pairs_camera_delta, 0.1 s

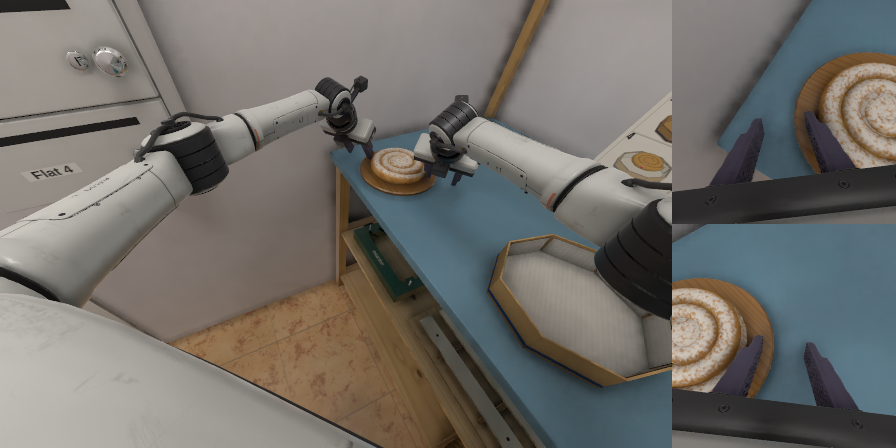R 283 -127 655, 33 14 93, 85 39 -36, 56. L 73 -220 741, 32 13 94, 86 39 -34, 56. Base. Camera 433, 0 -67 -74

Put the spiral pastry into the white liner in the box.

R: position x=-5 y=-1 z=+2 rotation rx=+0.2 ry=-0.6 rz=-0.1 grip=+1 | L: position x=+6 y=+3 z=-1 rotation rx=-0.3 ry=+0.6 rz=+0.3 grip=+1 | base forward=+0 left=+0 turn_left=+0.0
